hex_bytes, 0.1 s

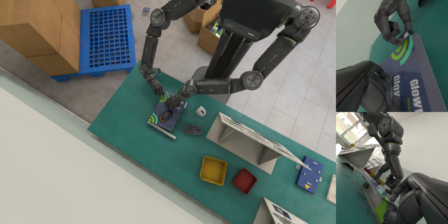R -38 952 412, 36 71 -61, 37 -71 -61, 0, tips 15 31 90, 16 44 91, 5 37 56, -8 34 51, -18 33 46. L 23 953 333, 0 94 -34, 100 2 5, 14, tips 14 -21 90, 14 -58 91, 6 -37 62, -8 -34 55, -18 -33 50. Base. Camera 1776, -1 95 30, 100 1 0

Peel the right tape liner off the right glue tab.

7E37E37E3800800800FF78008008008008008008008008008027FE7E47FC80B7F0800800800800800800CB2800800800800800800800800800800800800800800800800800800
